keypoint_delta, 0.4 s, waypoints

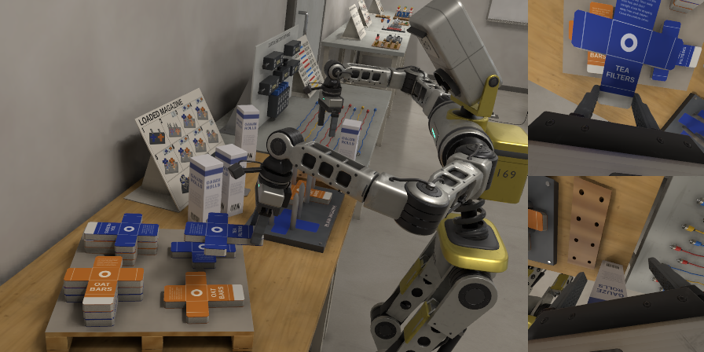R 276 603 1833, 0 100 0, -23 0 97, 110. L 33 580 1015, -21 98 -2, -4 1 100, 56. Base. Camera 771, 4 40 91, 100 -9 0

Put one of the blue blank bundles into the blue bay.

R500500500 L556426611508500493493500521 B500500500
